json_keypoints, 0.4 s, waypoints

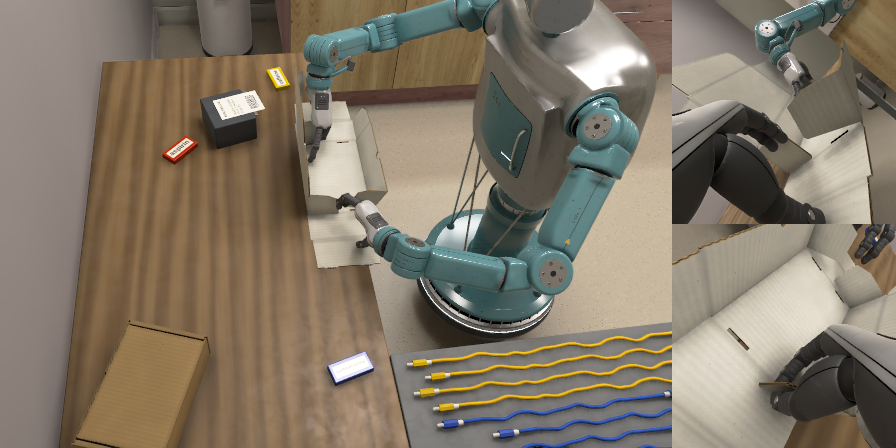R 563 -203 805, 7 -29 -95, 20 94 -27, 34, tips 13 46 122, 18 57 121, -10 132 113. L 588 122 823, 24 -50 -83, -12 83 -54, 81, tips 17 0 124, 22 -95 125, 4 -96 126. Base. Camera 976 913 1940, -25 -57 -79, -94 33 6
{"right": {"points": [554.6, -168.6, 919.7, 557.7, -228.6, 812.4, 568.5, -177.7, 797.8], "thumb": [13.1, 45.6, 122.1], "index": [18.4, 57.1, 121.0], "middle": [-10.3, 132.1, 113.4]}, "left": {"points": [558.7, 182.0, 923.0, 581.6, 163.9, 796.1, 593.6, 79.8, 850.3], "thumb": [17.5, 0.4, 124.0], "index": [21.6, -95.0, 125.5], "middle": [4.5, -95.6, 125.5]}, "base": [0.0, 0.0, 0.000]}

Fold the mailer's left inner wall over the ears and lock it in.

{"right": {"points": [559.7, -165.8, 894.4, 557.1, -228.6, 790.3, 564.9, -193.0, 776.0], "thumb": [21.4, 67.8, 110.6], "index": [19.9, 39.1, 111.6], "middle": [-10.3, 124.1, 119.2]}, "left": {"points": [543.3, 185.1, 933.1, 566.6, 166.0, 805.6, 580.3, 80.0, 864.3], "thumb": [24.9, 5.4, 124.0], "index": [21.5, -95.2, 125.4], "middle": [3.7, -95.9, 125.5]}, "base": [0.1, 0.0, 0.000]}
